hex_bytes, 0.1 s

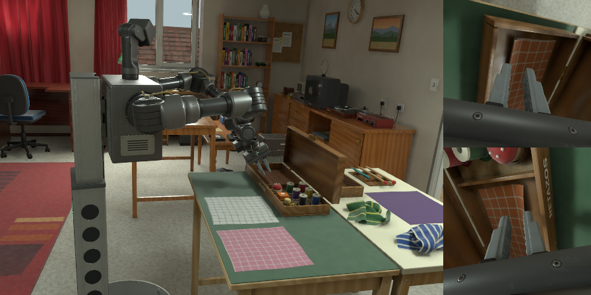R 227 549 1616, 51 85 11, -83 52 -18, 18. L 186 550 1807, 51 85 11, 83 -53 18, 18. Base. Camera 642, 1 27 96, 100 -5 0

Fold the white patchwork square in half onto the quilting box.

83C8227BD7D57FC803D637C67DE7BD8287FF7FFD5F800800800
